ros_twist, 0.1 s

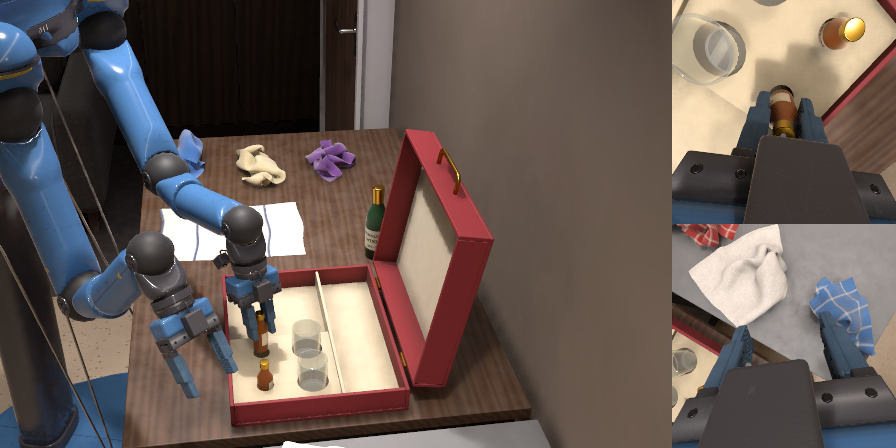R 516 -523 226, 48 -33 -81, -57 -82 0, 70. L 534 -242 103, 16 -16 -97, -71 -71 0, 29. Base. Camera 853 -1521 1172, -11 84 -53, 99 14 1

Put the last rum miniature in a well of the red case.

right_twist: {linear: {x: 0.000, y: 0.000, z: 0.000}, angular: {x: 0.00, y: 0.00, z: 0.00}}
right_gripper: {position: 0.070}
left_twist: {linear: {x: -0.008, y: -0.003, z: -0.009}, angular: {x: 0.00, y: 0.00, z: 0.00}}
left_gripper: {position: 0.024}
cmd_vel: {linear: {x: 0.000, y: 0.000}, angular: {z: 0.00}}
